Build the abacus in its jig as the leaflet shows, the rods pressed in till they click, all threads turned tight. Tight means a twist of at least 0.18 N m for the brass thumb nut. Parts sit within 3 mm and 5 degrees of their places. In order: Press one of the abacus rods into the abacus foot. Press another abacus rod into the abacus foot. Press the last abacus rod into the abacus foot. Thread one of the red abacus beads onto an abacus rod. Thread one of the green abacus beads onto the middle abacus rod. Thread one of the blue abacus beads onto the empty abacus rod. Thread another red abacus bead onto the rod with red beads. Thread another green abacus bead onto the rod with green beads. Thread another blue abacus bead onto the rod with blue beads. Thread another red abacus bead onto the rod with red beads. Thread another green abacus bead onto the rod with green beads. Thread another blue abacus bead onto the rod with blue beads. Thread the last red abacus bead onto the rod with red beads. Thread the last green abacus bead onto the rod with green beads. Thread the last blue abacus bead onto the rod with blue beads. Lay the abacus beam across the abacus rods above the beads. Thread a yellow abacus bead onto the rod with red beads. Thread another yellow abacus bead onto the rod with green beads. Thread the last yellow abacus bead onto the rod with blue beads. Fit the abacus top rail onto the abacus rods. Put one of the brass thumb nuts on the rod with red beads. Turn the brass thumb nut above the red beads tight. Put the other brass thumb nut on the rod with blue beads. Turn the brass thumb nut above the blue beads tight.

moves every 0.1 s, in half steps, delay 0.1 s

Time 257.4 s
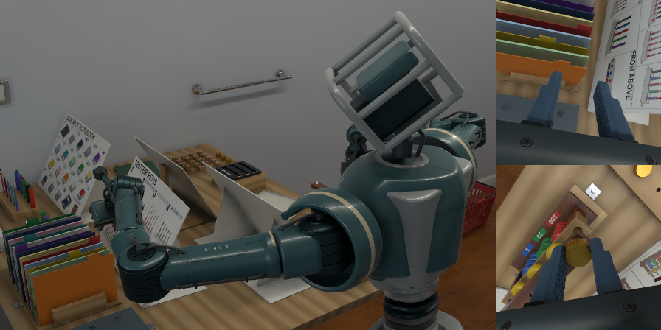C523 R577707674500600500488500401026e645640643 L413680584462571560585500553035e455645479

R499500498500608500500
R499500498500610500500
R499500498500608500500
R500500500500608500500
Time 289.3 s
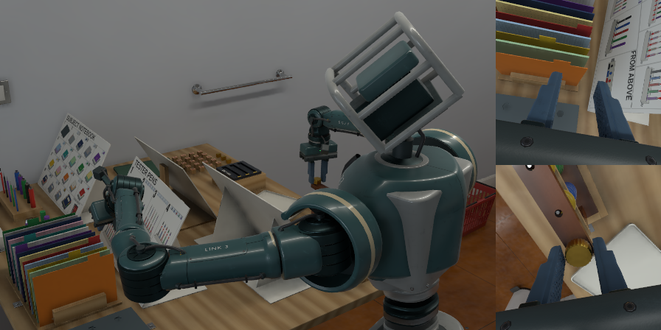C523 R553706710500600500409500458031e602643654 L413680584462571560585500553035e455645479

R500500500500388500500
R500500500500388500500
R500500500501388502500
R500500500501386502500
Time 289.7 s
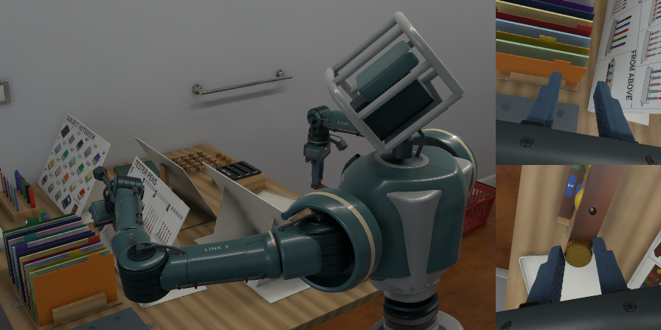C523 R553706710500600500477500403031e602643654 L413680584462571560585500553035e455645479

R500500500501386502500
R500500500500388500500
R500500500500390500500
R500500500500390500500
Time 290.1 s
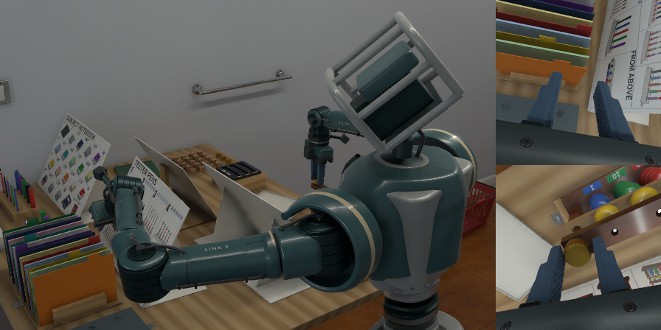C523 R553706710500600500545500411031e602644654 L413680584462571560585500553035e455645479

R500500500498388501500
R500500500498386501500
R500500500501396502500
R500500500501432502500
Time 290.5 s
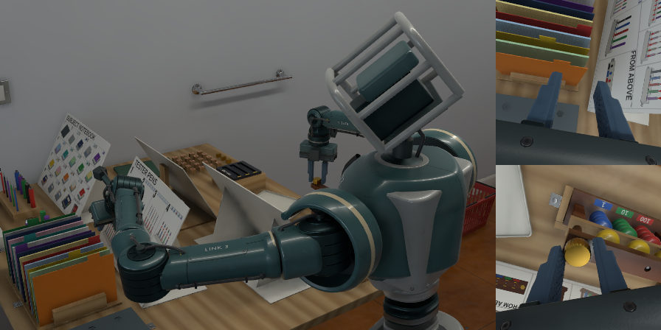C523 R553706710500600500596500470031e602644654 L413680584462571560585500553035e455645479

R500500500500474500500
hold
R500500500500500500492
hold
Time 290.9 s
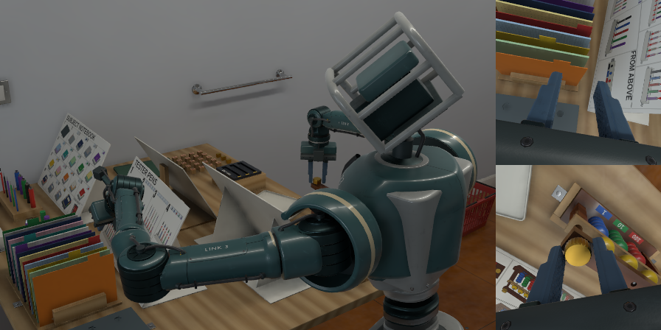C523 R553706710500600500600500490029e602644654 L413680584462571560585500553035e455645479

hold
hold
R500500500500508500500
R500500500500544500500
R500500500499584498500
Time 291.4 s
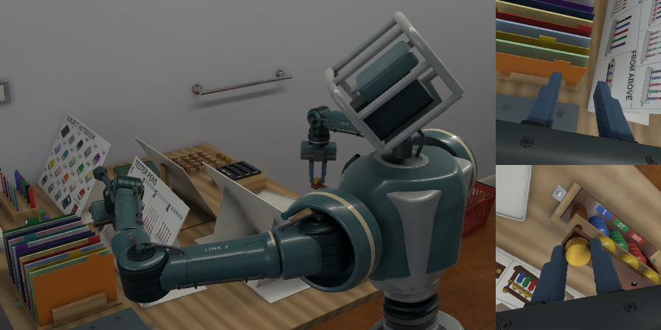C523 R553706710500600500599500489025e602644654 L413680584462571560585500553035e455645479

R500500500499606498500
R500500500499614498500
R500500500502612499500
R502500499501614497500
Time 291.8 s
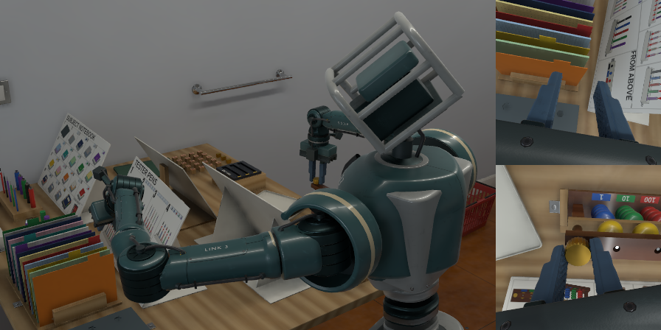C523 R553706710500600500562500422025e602644653 L413680584462571560585500553035e455645479

R502500499499612498500e498494501
R502500499500612500500
R500500500500614500500
R500500500499612498500
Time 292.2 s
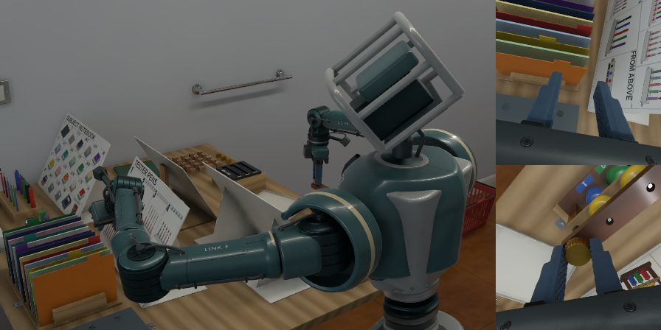C523 R553706710500600501487501401025e602644654 L413680584462571560585500553035e455645479

R502500499499612498500
R501500497499612498500
R499500498500612500500
R499500498500614500500
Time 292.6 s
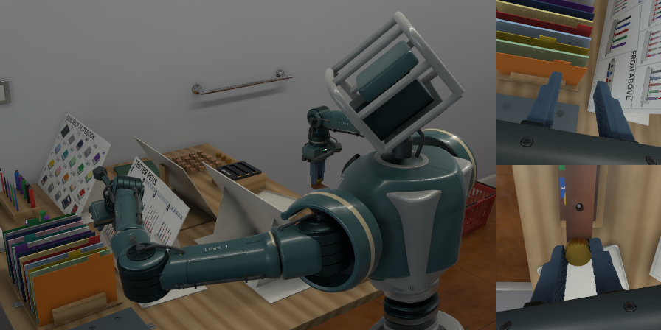C523 R553706711500600500426500432025e602644654 L413680584462571560585500553035e455645479

R499500498499614498500
R501500497499612498500
R499500498499612498500
R499500498500612500500
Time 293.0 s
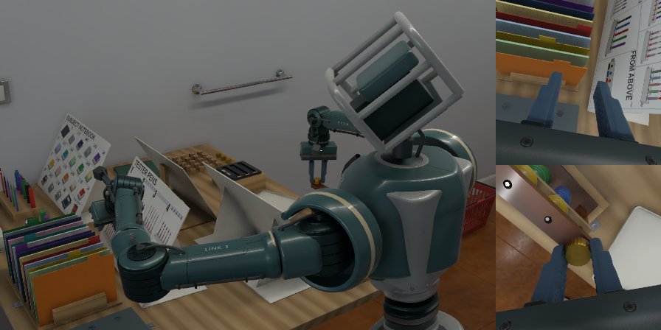C523 R553706710500600500400500507025e602644654 L413680584462571560585500553035e455645479

R499500498500612500500
R500500500500610500500
R500500500499612498500e497492499
R500500500499614498500
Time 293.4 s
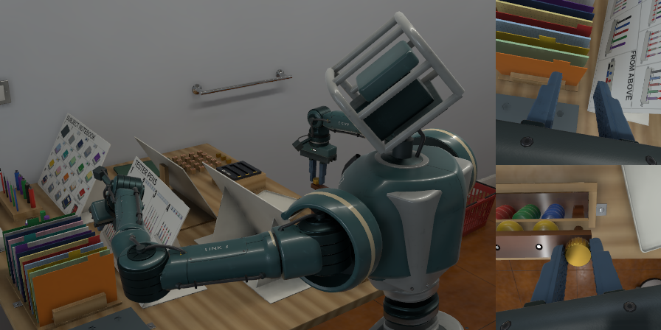C523 R553706710500600501435500576025e602644653 L413680584462571560585500553035e455645479

R500500500499612498500
R500500500500604500500
R500500500500568500500
R500500500500528500500
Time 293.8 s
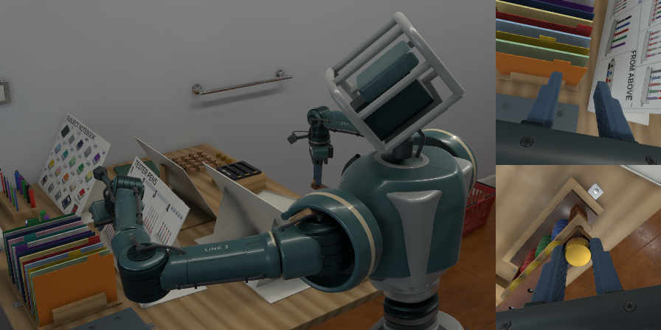C523 R553706710500600500507500600025e602643654 L413680584462571560585500553035e455645479

hold
hold
R500500500500500500506
hold
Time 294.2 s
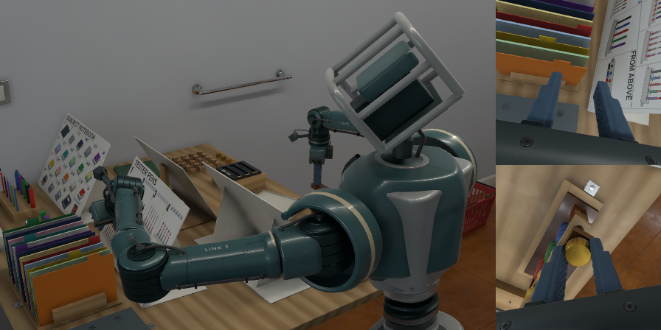C523 R553706710500600500520500598025e602643654 L413680584462571560585500553035e455645479

hold
R500500500
R500500500500492500500
R500500500498456501500
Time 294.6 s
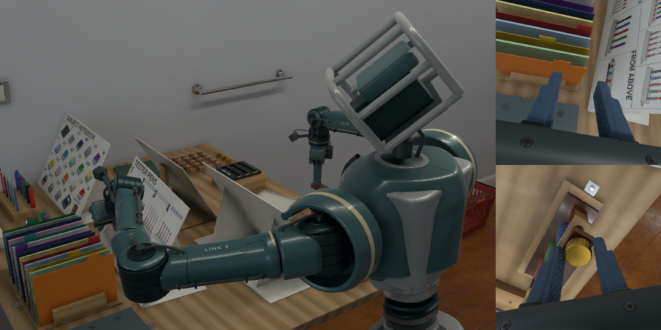C523 R553706710500600500520500598031e602643654 L413680584462571560585500553035e455645479

R500500500498414501500
R500500500501392502500
R498500501501388502500
R500500500501388502500
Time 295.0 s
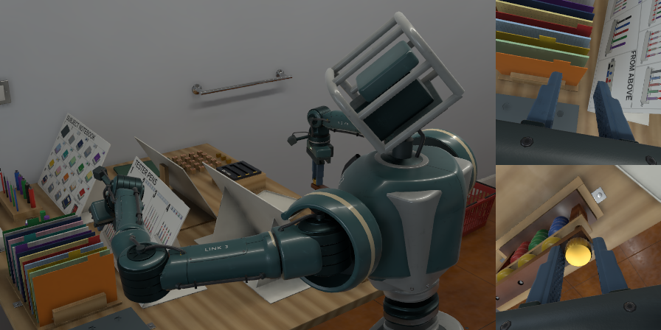C523 R553706710500600500470500596031e602644654 L413680584462571560585500553035e455645479

R500500500500388500500
R500500500500388500500
R500500500501388502500
R500500500501388502500
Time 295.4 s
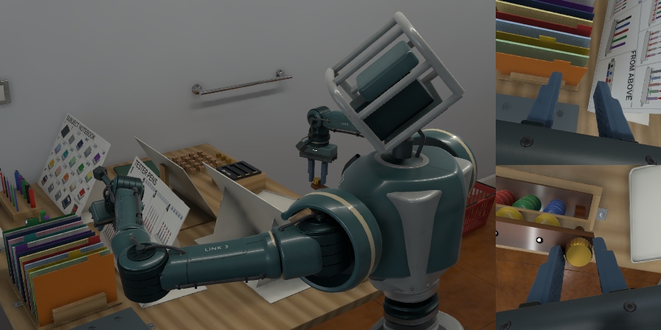C523 R553706710500600500407500536031e602644654 L413680584462571560585500553035e455645479

R500500500501388502500
R500500500500388500500
R500500500500388500500
R500500500501386502500
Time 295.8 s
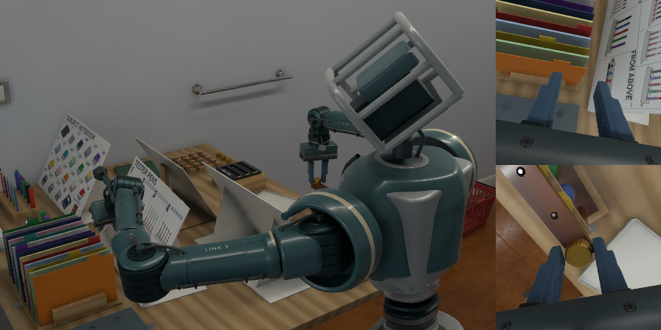C523 R553706710500600500409500458031e602644654 L413680584462571560585500553035e455645479

R500500500501388502500
R500500500501388502500
R500500500500388500500
R500500500500390500500
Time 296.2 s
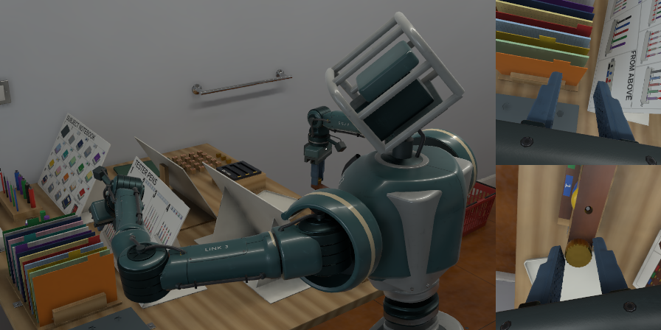C523 R553706710500600500459500409031e602644654 L413680584462571560585500553035e455645479

R500500500500388500500
R500500500498388501500
R500500500498388501500
R498500501501388502500
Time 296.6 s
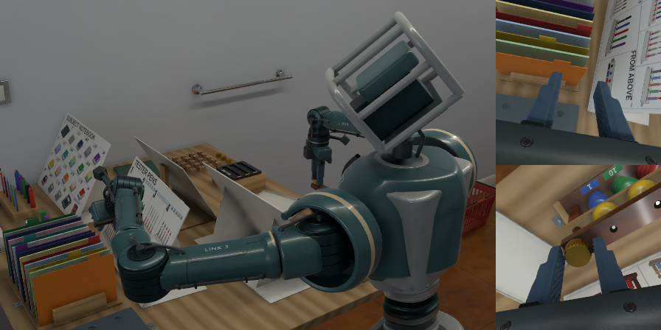C523 R553706710500600500536500407031e602644654 L413680584462571560585500553035e455645479

R498500501501388502500
R500500500501388502500
R500500500500396500500
R500500500500432500500
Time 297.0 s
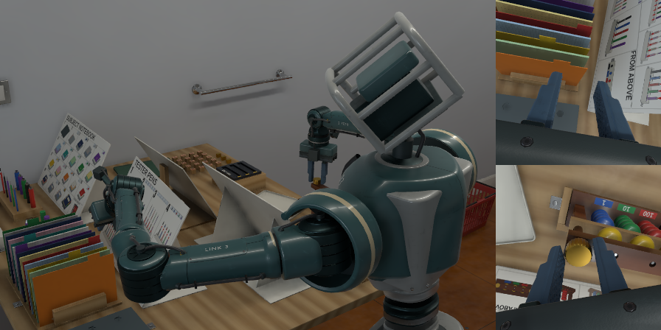C523 R553706710500600500595500470031e602644653 L413680584462571560585500553035e455645479

hold
hold
R502500499500500500492
hold
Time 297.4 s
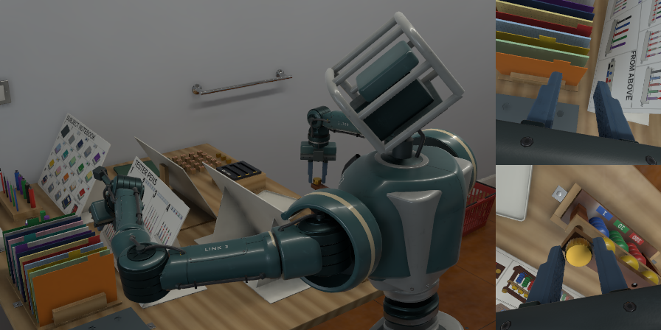C523 R553706710500600500600500491031e602644654 L413680584462571560585500553035e455645479

hold
hold
R500500500500508500500e500494500
R500500500500546500497e497492503
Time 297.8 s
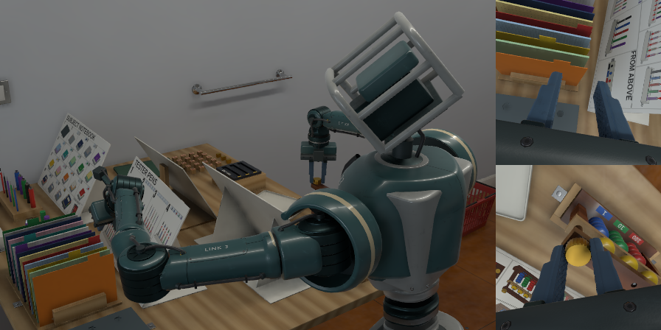C523 R553706710500600500600500491025e602644654 L413680584462571560585500553035e455645479

R500500500499586498500
R500500500499608498500
R501500502500612500500
R500500500500612500500
